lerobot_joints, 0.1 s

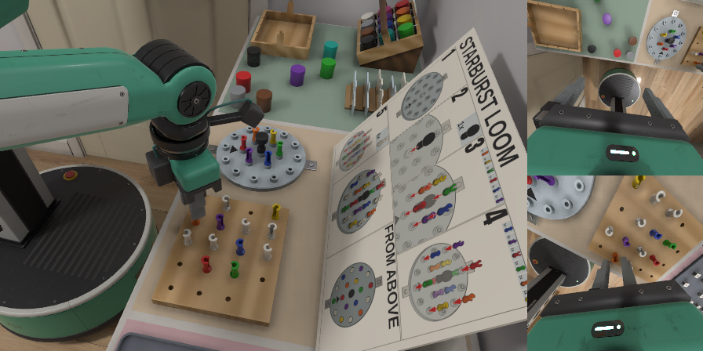R joints 99 44 -111 100 -86 73 10, 596 -235 862, 0 1 -100, 70 -71 0, 22. L joints 110 37 -87 101 -71 102 -114, 551 155 1119, 0 0 -100, 0 -100 0, 110. Torso joints 576. Camera 756 -556 1302, -12 67 -73, 98 22 4
{"right_j1.pos": 98.8, "right_j2.pos": 43.9, "right_j3.pos": -111.5, "right_j4.pos": 100.2, "right_j5.pos": -86.4, "right_j6.pos": 73.3, "right_j7.pos": 9.9, "right_grip.pos": 20, "left_j1.pos": 109.9, "left_j2.pos": 37.3, "left_j3.pos": -86.9, "left_j4.pos": 100.7, "left_j5.pos": -71.5, "left_j6.pos": 101.6, "left_j7.pos": -114.3, "left_grip.pos": 100, "t1.pos": 576.0}

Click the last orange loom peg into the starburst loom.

{"right_j1.pos": 98.5, "right_j2.pos": 43.9, "right_j3.pos": -111.5, "right_j4.pos": 100.2, "right_j5.pos": -86.6, "right_j6.pos": 73.1, "right_j7.pos": 10.0, "right_grip.pos": 20, "left_j1.pos": 109.9, "left_j2.pos": 37.3, "left_j3.pos": -86.9, "left_j4.pos": 100.7, "left_j5.pos": -71.5, "left_j6.pos": 101.6, "left_j7.pos": -114.3, "left_grip.pos": 100, "t1.pos": 575.9}
